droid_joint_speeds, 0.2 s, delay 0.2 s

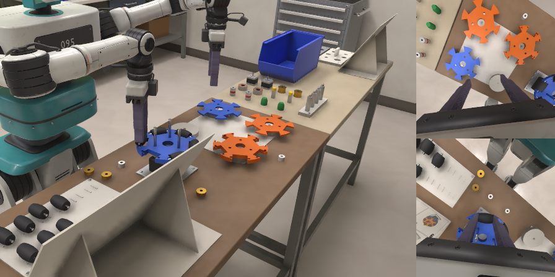R joints 100 11 -90 99 -80 91 61, 383 16 984, -1 0 -100, -45 89 0, 43. L joints 122 70 -105 105 -75 102 -112, 409 373 1053, 0 0 -100, 54 -84 0, 87. Torso joints 358. Base. Camera 1008 -764 1520, -41 78 -48, 87 49 6

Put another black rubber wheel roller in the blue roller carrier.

[-0.03, 0.00, -0.02, 0.01, -0.03, -0.02, 0.00, 0.74, 0.00, 0.00, 0.00, 0.00, 0.00, 0.00, 0.00, 0.32, 0.000, 0.000, 0.000, 0.00]
